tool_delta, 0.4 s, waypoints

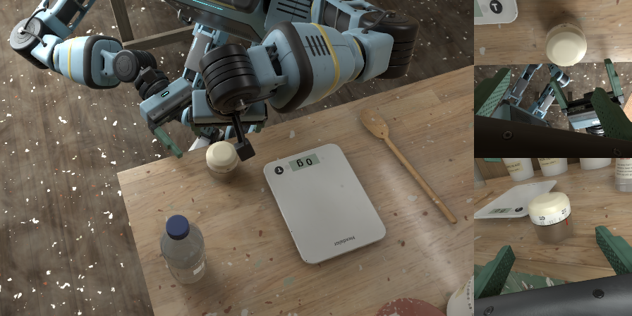R -72 771 503, 66 19 -73, -74 0 -67, 98. L -11 674 460, -2 96 27, -100 -1 -7, 98. Camera 1713, 1 86 51, 100 -1 0

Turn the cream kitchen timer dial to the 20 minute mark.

R501499455500500500500 L462487475500499500500
